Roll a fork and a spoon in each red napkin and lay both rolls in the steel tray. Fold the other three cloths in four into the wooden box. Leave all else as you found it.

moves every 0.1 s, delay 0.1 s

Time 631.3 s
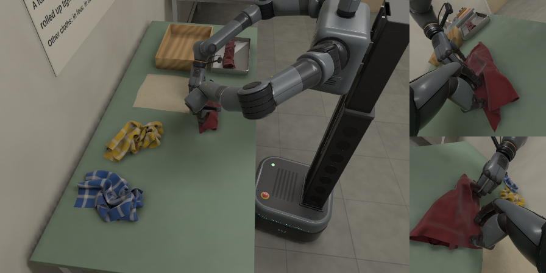C547 R494737539500600499471500404033t517522624i526571625m506572625r487541567e571656601 L497738498500600500495500400030t517477624i526430625m506430625r487460566e536639415

hold
R501502500 L500502500
R500504500 L500505500
R500504500
hold
hold
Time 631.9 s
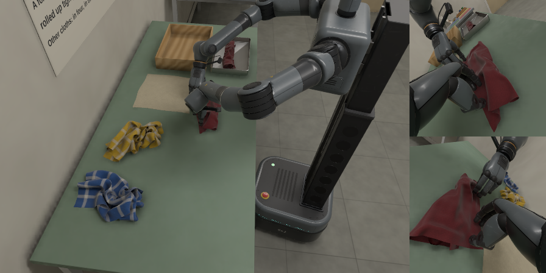C547 R494738539500600500471500404033t517521624i526571625m506572625r487541567e571656600 L497738499500600500495500400030t517477624i526430625m506430625r487460566e535639415

Rt500505500i500498500m500497500 Lt500497500i500502500m500503500
Rt500507500i500496500m500494500 Lt500494500i500505500m500505500
Ri500496500 Lm500505500
Rt500506500i500496500m500494500 Lt500495500i500505500m500505500
Rt501506500i500496500m500494500 Lt501495500i500505500m500505500
Ri500496500m500494500 Lt501495500i500505500m500505500
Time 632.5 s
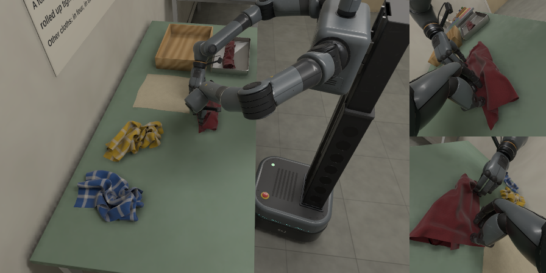C547 R494738539500600500471500404021t516528624i525566625m506564625r487541567e571656600 L497738498500600500495500400020t516472624i525436625m506437625r487460566e535639415

Rt500506499i500495500m500494499 Lt500494500i500505500m500505500
Rt500506499i500495500m500494499 Lt500494500i500505500m500505500
Rt500505500i500495500m500495500 Lt500493500i500505500m500505500
Ri500495500m500496500 Lt500493499i499505500m500505500
Rt500504500i500495500m500495500 Lt501492499i499506500m500505500
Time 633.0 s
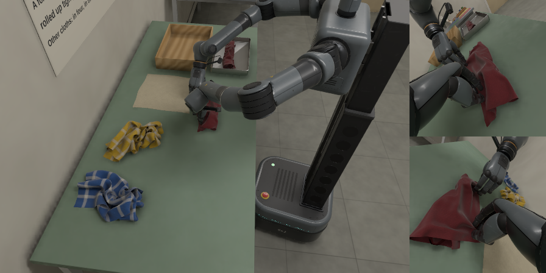C547 R494738539500600500471500404004t516536624i525558625m506555625r487541567e571656600 L497738498500600500495500400003t516465624i524444625m506445625r487460566e535639415

Rt500505500i500495500m500495500 Lt501493500i499506500m500505500
Rt500505500i499495500m500495500 Li499506499m500506500
Rt500505500i499494500m500495500 Lt500494500i500505499
Rt500506500i499494499 Lt500495499m500503499
Rt501506499m500499499 Lt501490497i500506498m500505497r500499499
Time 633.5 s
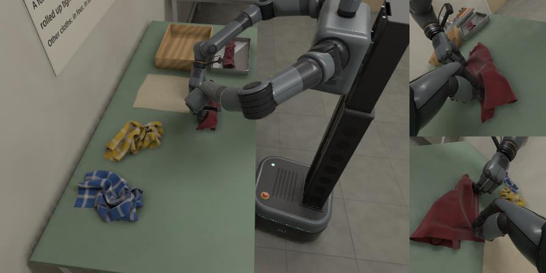C547 R494737539500600499471499404000t516540625i524552625m506549625r487541567e571656600 L497738499499600500495500400000t516460625i524449625m506450626r487460566e535639415

Rt501508497i500495498m500496498r500500499 Lt501485495i499508497m500507496r500500497
Rt502511496i500494498m500494497r500500497 Lt502485495m500507497
Rt502513496i499493498m500493497 Lr500500497
Rt502513496r500500497 Lr500500497
Rr500500497 Lr500500497
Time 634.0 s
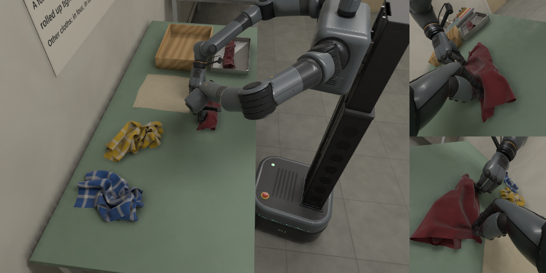C547 R494738539500600499471499404000t516542624i524550625m506547625r487541564e571656600 L497738499500600500495500400000t516459624i524450625m506453625r487460562e535639415

Rr500500497 Lr500500497
Rr500500497 Lr500500497
Rr500500497 L500503500r500499497
hold
Rr500501498 Lr500499499
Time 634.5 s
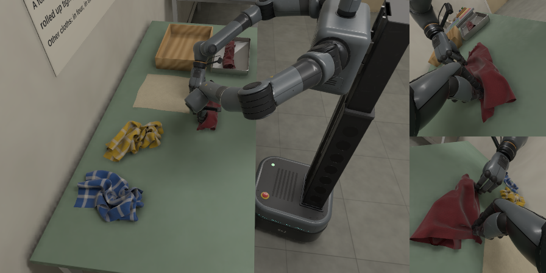C547 R494738539500600499471499404000t516542624i524550625m506547625r487541558e571656600 L497738499500600500495500400000t516459624i524450625m506453625r487459557e535639415

Rr500501498 Lr500499499
Lr500499499
Rr500501499 Lr500499499
hold
Lr500499500
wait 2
R500501501t503519492i499490496m500492495 L500501500t503480492i499511495m500507495r500500501
R500499500t504525489i499487494m500489493 L500499501t504474489i499515494m500510494
R500495500t504526489 L500496501t504474489m500510494
R501492499 L500492501r500500499
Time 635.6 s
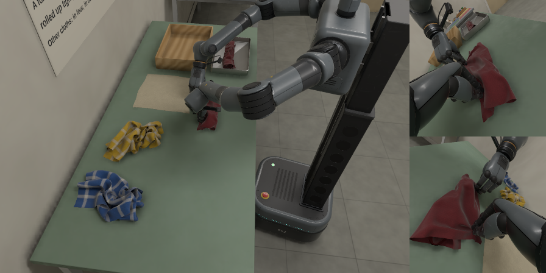C547 R494737539500600500471500404000t515542624i524548624m506547624r486542557e571656601 L497737499500600500495500400000t516457624i524449625m506454624r486457557e536639415

R501491499 L501491501
R501492499 L501492501
R500493499 L500494501
R500495499 L500495501t500500499i500499500m500495501r500501503
Rt501500499i500503500m500505500r500500502 Lr500502506
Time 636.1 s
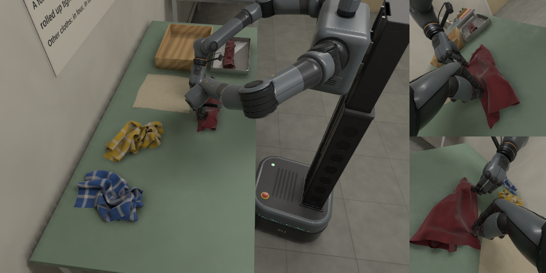C547 R494733538500600499471500404000t515542624i524548624m506547624r486542557e571654602 L497734499500600500495500400000t516458624i524449625m506453624r486457557e536637414

Rr500499505 L500499500r500502507
Ri500501500r500498506 Lt501493498i500504498m500501499
Rt503516494i499492497m500494497r500499502 Lr500499498
R500500500t502514495i499492497m500494497r500500497 Lt501496499i500502499m500500499r500499498
Rt501505499i500497499m500499500r500500497 Lt500497499m500499500r500500499
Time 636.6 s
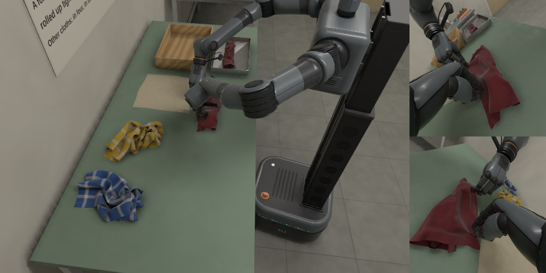C547 R494733538500600499471500404000t516543623i524552625m506550624r487541562e571654602 L497733499500600500495500400000t517458624i524448625m506450624r487459561e536637414

Rt501502499i500498499r500501498 Lm500500501r500501502
Rt501502499i500499499m500501500r500501501 Li500503499m500501500
Rr500500502
Rt500503499i500498499m500499500 Lt500498499i500502499r500500501
Rm500499500
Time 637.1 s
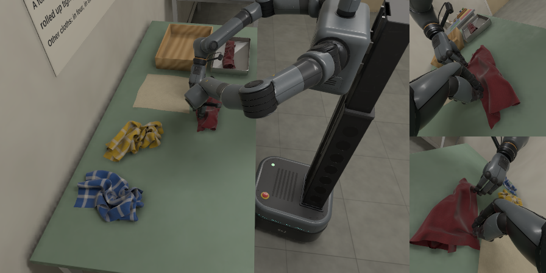C547 R494733538500600499471500404000t516542623i524553625m506551624r487541561e571654602 L497733499500600500495500400000t516458624i524447625m506450624r487459563e536637414

Lt500497499
Lt501496499i500503500
Lr500500499
R500499501500503500500t500498500i500502501m500504501r500500501e500494502 Lt500501500i500499500m500496501
R500498502500507500500t500488501i501512501m500513501r500499503 L500499499t500513501i501487501m500487501r500500502
R501497504500512500500t500479501i502516501m500517501r500499505 L500498499t500520500i502478500m500474502r500500504
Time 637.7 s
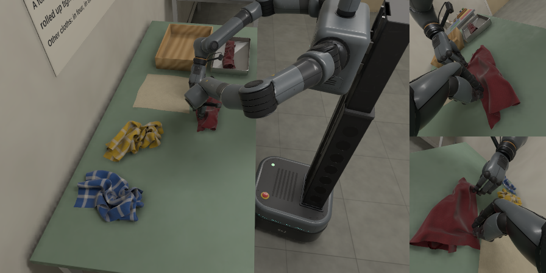C547 R494732539500600500467500406001t516539623i524556625m506556625r487541562e571652603 L497733499500600500495500400000t517461624i524444626m506445625r487459563e536637414

R501497505500517500500t500480500i502517500m500518500r500499505 L500497499500501500500t500522500m500480500
R500496506500519500500t500488499i501511499r500500503 L500496499t500514499i501488498m500488499r500500502
R501496506500519500500 L499496498500501500500
R501496505500519500500 L499496498
R501496504500519500500t501500501i500500499 L499497498500501500500
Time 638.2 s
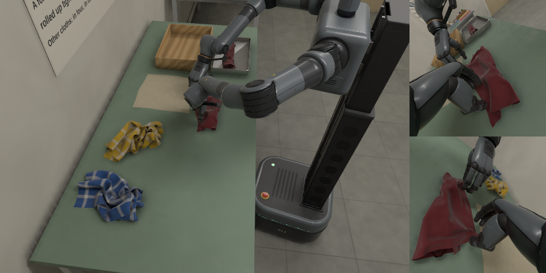C547 R494731541500600500440500420037t516520623i526573625m506573625r487540567e573646608 L497732499500600500493500400041t517482623i526424624m506424625r487459567e537636414

R501497503500519500500i500499500 L500498499500502500500
R501499503500519501500 L500499499
R501502501500520501500 L499501500500502500500
R501503499499520500500 L499502501
R501503498499519500500 L500503501500501500500
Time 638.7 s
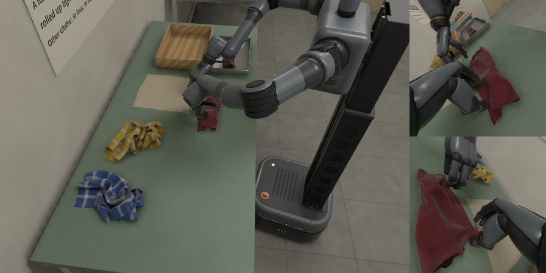C547 R495730542500600500415500447036t517520624i526573625m506574625r487540567e577648612 L496731498500600500490500400042t517483623i526424624m506424625r487459567e537636413

R501503498500519500500 L500503501500502500500e497499505
R502504497500519500500 L499503501500502500500e495499505
R502504497500519500500 L499502502500502500500e497501503
R501504499500516500500 L500502501e499502501
R501502499500511501500 L500502500500501500500e500503500
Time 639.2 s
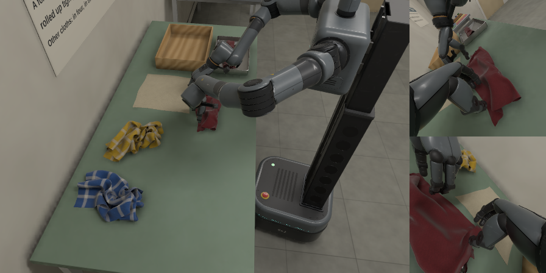C547 R496732541500600499402500479036t517520624i526573625m506574625r487540567e580659611 L496733499500600500487500401042t517483623i526424624m506424625r487459567e535637415

R501501499501506501500
hold
hold
hold
R500502500500501499500t500502500m500499500 L500501501500499500500
R500503500t500509498i500496499m500496498r500500499 L500503502500497500500
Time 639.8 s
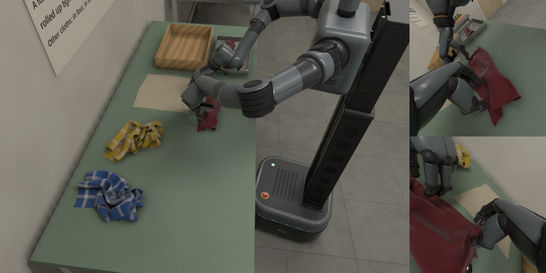C547 R496732541499600500401499487036t517520624i526573625m506574625r487540567e580661609 L496733499500600500487500401042t517483623i526424624m506424625r487459567e535637415

R500505500500502498500t500503500i500498500m500497500r500500499 L500505503500496500500
R500506500500502498500t500507499i500497500m500497500 L500506503500495500500
R499505499500502498500t501514496i499493498m500493498r500500497 L500505503500496500500
R499503500t500498500i500499500m500499500r500500501 L501504502500497500500
R500501500i500502501
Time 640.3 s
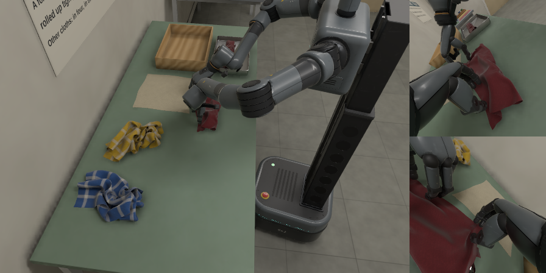C547 R496735541503600500400503491016t517534621i525566623m506566623r487540565e579662607 L496736500500600500494500400042t517483623i526424624m506424625r487459567e535638416

Rr500500502
hold
hold
R500503499 L499503500
R500505499 L499505500
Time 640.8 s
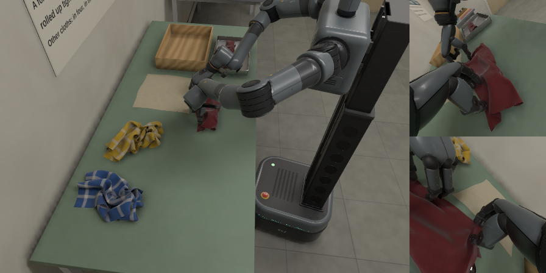C547 R496736541503600500400503491028t517524623i526569625m506569624r487540567e579663607 L496736500500600500495500400042t517483623i526424624m506424625r487459567e535638416

R500504500 L500504500
hold
hold
hold
hold
R500503500 L500502500
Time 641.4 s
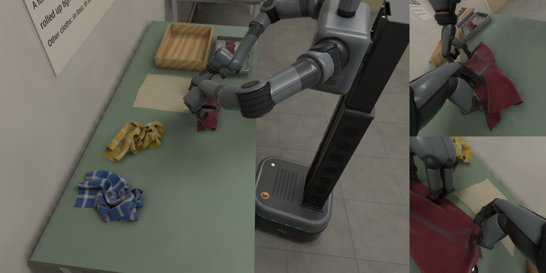C547 R496737541503600500400503490028t517524623i526569625m506569624r487540567e579663607 L496738500500600500495500400042t517483623i526424624m506424625r487459567e534639416

R500505500 L500504500
L500504500
Rm500501500
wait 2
R501502500t500505500i499495500m500496500 L500502501t500495500i500504500m500505500
R503502500 L501502502
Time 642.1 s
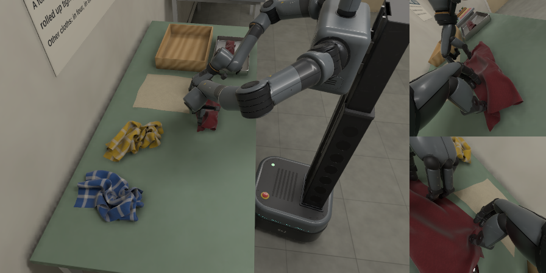C547 R496738541502600500400502491028t517524623i526569625m506569624r487540567e579664607 L496738500500600500495500400042t517483623i526424624m506425624r487459567e534639417

R504502501i499494500m500495500 L501502503i500504500m500505500
R503502501t500504500i499494500m500495500 L501502503t500496500i500504500m500505500
R503502501i499494500m500496500 L500502503i500504500m500505500
R503502501t500503500i499494500m500495500 L500502503t500496500i500504500m500505500
R504502501t500504500i499494500m500495500 L500502503i500504500m500505500
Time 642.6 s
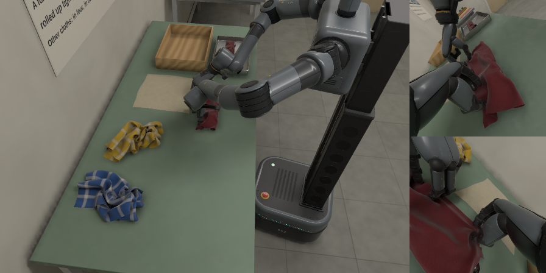C547 R497738541502600500400502491013t517531623i525560625m506562624r487540567e580664608 L496738502500600500495500400030t516478623i526431624m506433625r487459567e534640418

R504502500500500499500t500504500i499494500m500495500 L501502503t501496500i500504500m500505500
R503502500t500504500i499494500m500495500 L501502503t501496500i500504500m500505500
R503502501t500504500i499494499m500495500 L501502503t501496500i500504500m500505500
R503502501t500504500i499494498m500495500e499497501 L500503503t500496500i500504500m500505500
Rt500505500m500495500 L500503503t500496500i500504500m500505500
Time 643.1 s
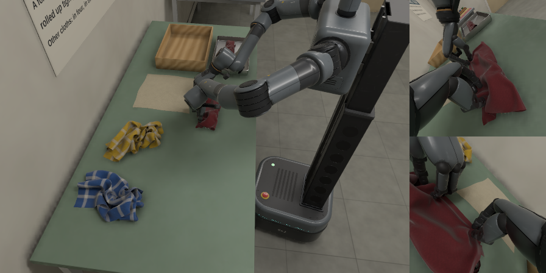C547 R498738541503600500400503491001t517536624i524552625m506554625r487540567e580664608 L496738503500600500495500400020t517474623i525436624m506440625r487459567e533640418

Rt500506500i500497499m500495500 L500503502t500495500i500504500m500505500
Rt500507499m500496500 L500503502t500495500i500504500m500506500
Rt500505498i500498499m500499499 L501503502t500495500i500504500m500506499
Rt501510497i500495499m500496498r500500498 L501503502t500495500i500504500m500506499
Rt501515495i499492498m500494497r500500497 Lt500495500i500504500m500506500
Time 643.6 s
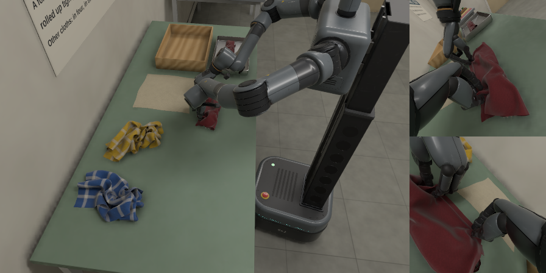C547 R499738541503600500400503491000t517537624i524551625m506550625r487540567e580663609 L496738505500600500495500400006t516468624i524443624m506448625r487459567e532640419

Rt502516495m500493497r500500497 L500503501t501495500i500504500
Rr500500497 Lt501494500i500505500
Rr500500497 L500503500t501494500i500505500
Rr500500497 Lt500496499i500505499
Rr500500497 Lt501493498i500503499m500503498r500500499
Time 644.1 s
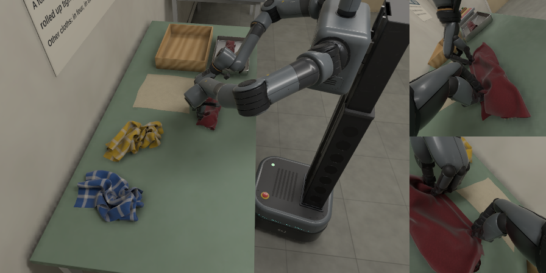C547 R499738541503600500400503491000t517538624i524549624m506550625r487540562e580663609 L496738506500600500495500400000t517464625i524449625m506452626r487459567e532640419

Rr500500497 Lt501488496i500505498m500505497r500500497
Lt502484495i499506498m500507496
Rr500501498 Lr500500497
Lr500500497
Rr500501499 Lr500500497
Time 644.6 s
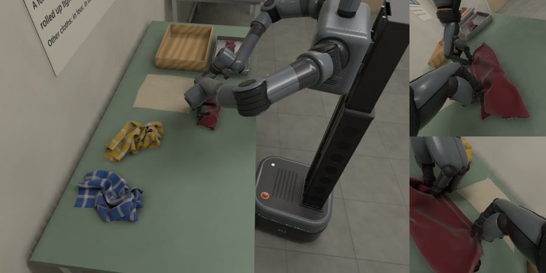C547 R499738541503600500400503491000t517538624i524549624m506550625r487541558e580663609 L496738506500600500495500400000t517464624i524449625m506452625r487459563e532640419

Rr500501499 Lr500500497
Rr500501499 Lr500500497
Rr500501499
Lr500499497
hold
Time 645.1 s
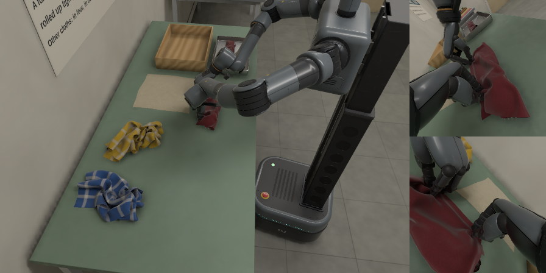C547 R499738541503600500400503491000t517538624i524549624m506550625r486542556e580663609 L496738506500600500495500400000t517464624i524449625m506452625r487459559e532640419

hold
Lr500499499
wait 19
R500498500 L500500500
R500494500t502522492i499490496m500490495r500500501 L501496500t502479492i499510496m500510494
R501490500t503526489i499488495m500488493 L501491500500499500500t503474490i499512495m500512493
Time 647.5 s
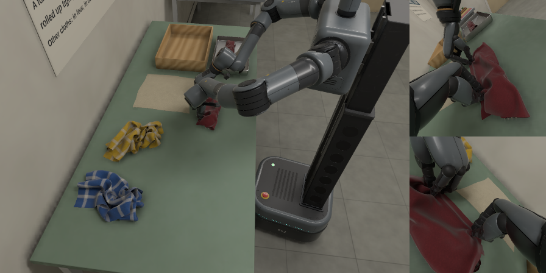C547 R499737541503600500400503491000t517538624i524549624m506550625r486543556e580663609 L496738506500600500495500400000t517464624i524449625m506452625r486458556e532640419

R502488500t503527489 L502488499t503473489i499512494e501489497
R503487500500499501500m500487493 L503488499500497500500
R504488499500498501500i499490495r500500499 L502488500500494500500
R504490500500497501500 L503489500500493500500
R505491500500497501500 L504491499500494500500
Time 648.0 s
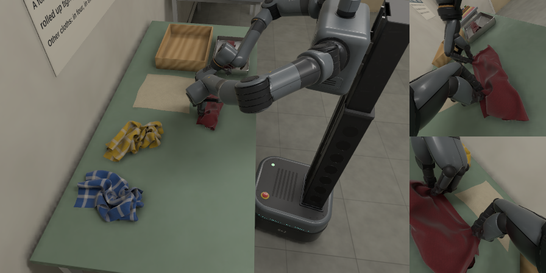C547 R500731541502600500401502489000t516540624i524548624m506549625r486543557e581660612 L497732505500600500501500400000t517462624i524448625m506452625r486458556e534634417

R505490499500497501500 L504491499500494500500
R505491499 L504491499500494500500
R505491499500498500500 L503491500500494500500
R505492500500497501500 L504492499500494500500
R504493500 L504493499500495500500
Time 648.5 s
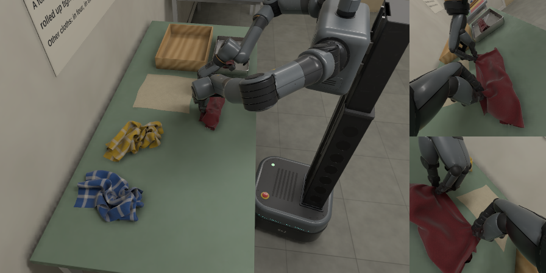C547 R503726541501600500401501485000t516540624i524548624m506549625r486543556e583658614 L499727505500600500512500401000t517462624i524448625m506452625r486458556e536631415

R503495500 L503495500500496500500
R502497500500499500500 L501498500
hold
L500500500
hold
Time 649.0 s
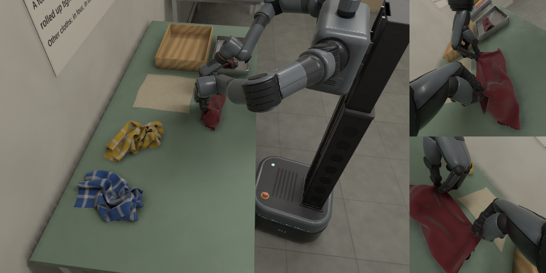C547 R504724541500600500402500482000t515540624i524547624m506550625r486543556e584657615 L500725505500600500517500402000t517462624i524448625m506452625r486458556e538630413

hold
R500500500
hold
hold
hold
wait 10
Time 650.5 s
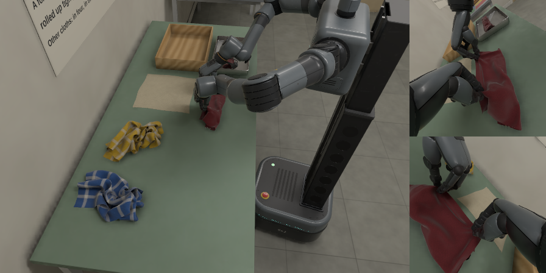C547 R504724541500600500402500482000t515540624i523547624m506550626r486543556e584657615 L500725505500600500517500402000t517462624i524448625m506452625r486458556e538630413

hold
R500500500
hold
hold
hold
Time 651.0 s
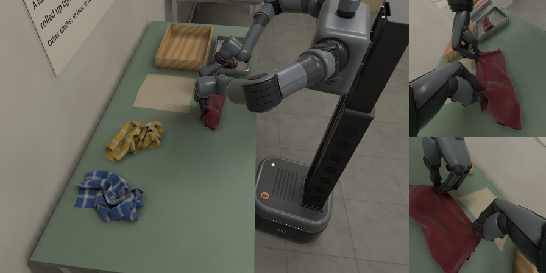C547 R504724541500600500402500482000t515540624i523547624m506550626r486543556e584657615 L500725505500600500517500402000t517462624i524448625m506452625r486458556e538630413

hold
hold
hold
hold
hold
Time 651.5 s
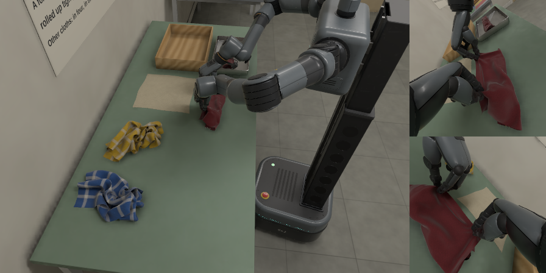C547 R504724541500600500402500482000t515541624i524547624m506551626r486543556e584657615 L500725505500600500517500402000t517462624i524448625m506452625r486458556e538630413

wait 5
R504498500500500501500e501496502 L503498500501499500500
R508496500500499502500 L507496499502498500500
R512494499499498502500 L511493498502498500500
R516493498499497502500 L513491498502498501500
R517491499499497503500 L515491498503497501500
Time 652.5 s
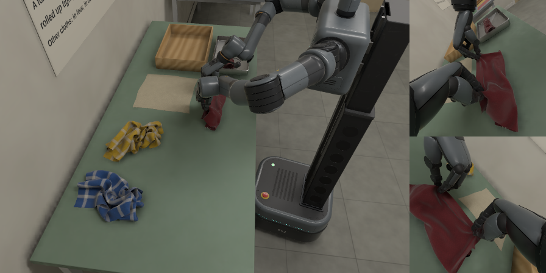C547 R508722540497600499402497480000t515541624i524547624m506550626r486543556e587656618 L503723504500600502520502402000t517462624i524448625m506452625r486458556e541629409

R517492499500497503500 L515492498503497500500
R517493499500497502500 L515491498503497501500
R517493499499497502500 L515492498503497501500
R517494498499497502500 L516494498503498500500
R517497498500497501500 L517497498502498500500
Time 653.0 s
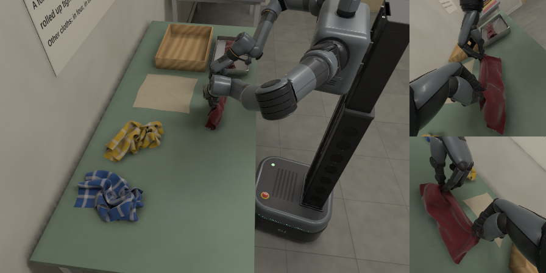C547 R516718540493600498403492475000t515541624i524548624m506550626r486543556e592655622 L510718504498600507525507403000t517462624i524448625m506452625r486458556e547629404

R517500499500497501500 L517500498502498500500
R518502499500497500500 L517503498502499500500
R518504499500497500500e509498505 L517503498502499501500
R517504498500497500500 L518504498
R518503498500497499500 L519504497501499500500
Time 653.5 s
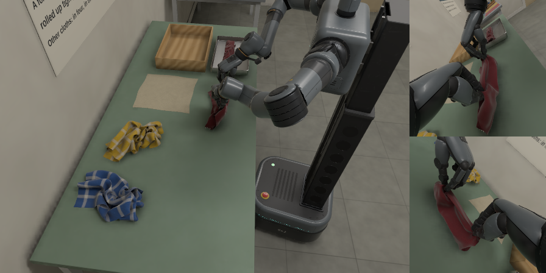C547 R526719539491600497405490469000t515541624i524548624m506550626r486543556e598655626 L521719503496599511528512405000t517462624i524448625m506452625r486458556e553631399

R518503499500498499500 L518504497502499500500
R517505499500497500500 L517505498
R516507499500497500500 L516507498501499500500
R515510499500497500500 L515509498
R514511499500497500500 L514511498
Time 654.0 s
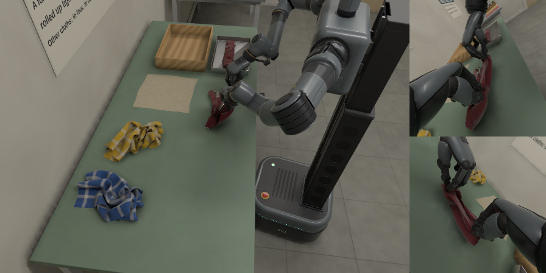C547 R536721538492600497407491464000t515541624i524548624m506550626r486543556e604657628 L530721501496599513530514405000t517462624i524448625m506452625r486458556e558635396

R513512499500497500500 L513512499
R513512499500497500500 L513513499
R513513499500497500500 L513513498
R513512498500497500500 L512512498
R511510499 L511510498
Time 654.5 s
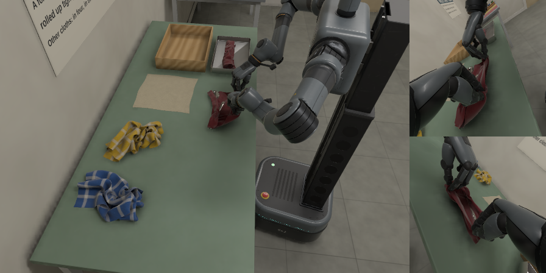C547 R543728538492600496409491459000t515541624i524548624m506550626r486543556e609661628 L537728501496599513530514406000t517462624i524448625m506452625r486458556e560641394

R508507500500499499500 L508507499
R504504500 L504504500
R501501500500499500500 L501501500
hold
hold
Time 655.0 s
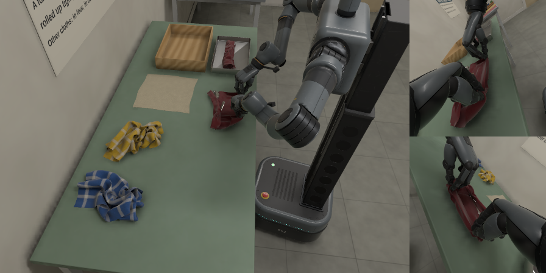C547 R546731538492600496410491457000t515541624i524548624m506550626r486543556e610662628 L540731500496599513530514406000t517462624i524448625m506452625r486458556e561643394

hold
R500500500
R501502500500501499500e497498500
R502505501
R503507502501501498500
R505509502502501497500
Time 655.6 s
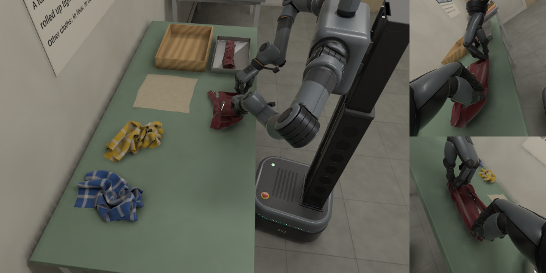C547 R546732538494600497409493458000t515541624i524548624m506550626r486543556e610662628 L540731500496599513530514406000t517462624i524448625m506452625r486458556e561643394

R505509502502501496500
R504510503502502496500
R503508502501502497500
R503506501501501498500
hold
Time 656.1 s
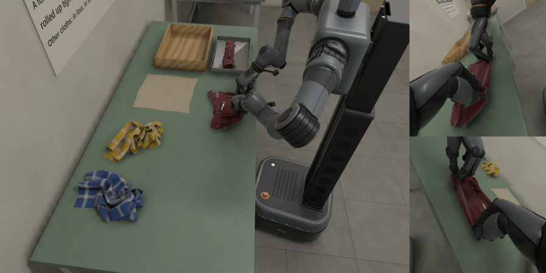C547 R549737539500600500408499460000t515541624i524548624m506550626r486543556e609663627 L540730500496599513530514406000t517462624i524448625m506452625r486458556e561643394

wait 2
R500500501
Rt504519492i499493497m500491494r500500502
R500499500t503503497i501508501m500503497r500499505
Rt502488500i501515502m500515499r500498508
R500498500t502483501i501516501m500517500r500499505
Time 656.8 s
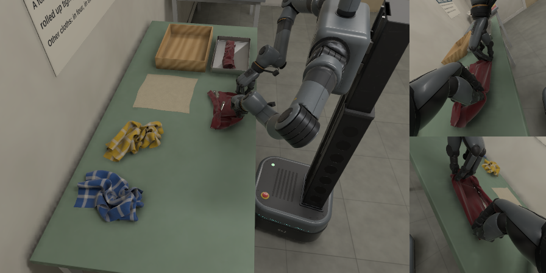C547 R549737539500600500408500460000t516540622i524555625m506555624r487541561e609663627 L540731500496599513530514406000t517462624i524448625m506452625r486458556e561643394

Ri501514500m500513501r500499505
Ri501507499
R500499500t500498500
Rr500500501
hold
